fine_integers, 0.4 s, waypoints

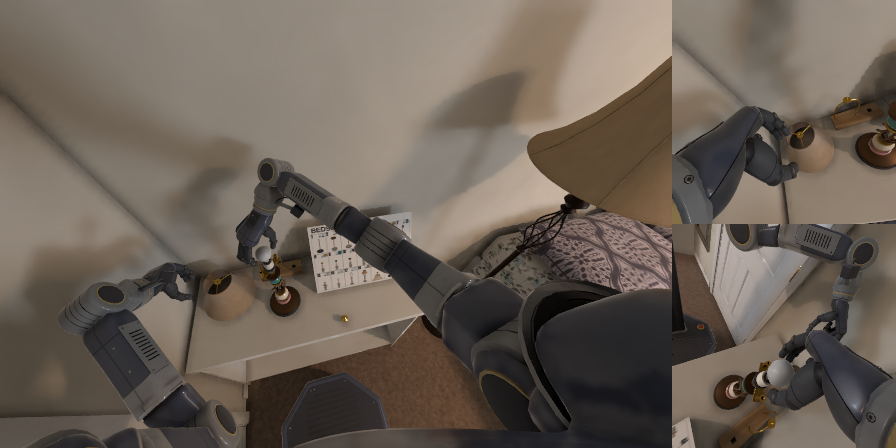R 491 107 377, 0 0 -100, -57 82 0, 52, tips 15 13 124, 24 80 125, 6 80 125, -10 40 66, -21 39 60. L 462 328 323, 4 -20 -98, -99 -17 0, 44, tips 15 -17 124, 24 -76 126, 6 -77 126, -10 -40 66, -21 -39 59. Base. Camera 109 -17 922, 62 -15 -77, -23 -97 0
49081,10720,37706,9406,-29946,-34,5182,1500,1338,12445,2359,8014,12520,640,8026,12536,-988,4042,6606,-2106,3880,5969,46213,32798,32322,22958,-19290,2407,4423,1476,-1711,12387,2377,-7614,12550,608,-7654,12555,-1022,-3991,6628,-2123,-3946,5914,0,0,0

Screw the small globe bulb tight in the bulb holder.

49101,10756,37734,9385,-29956,-9,3733,1508,2058,12450,2358,7158,12523,637,7154,12535,-993,4050,6591,-2079,3872,5974,46227,32834,32322,22958,-19288,2409,4449,1419,-1722,12390,2378,-7595,12548,606,-7648,12559,-1028,-3983,6629,-2094,-3958,5891,19,-13,-1
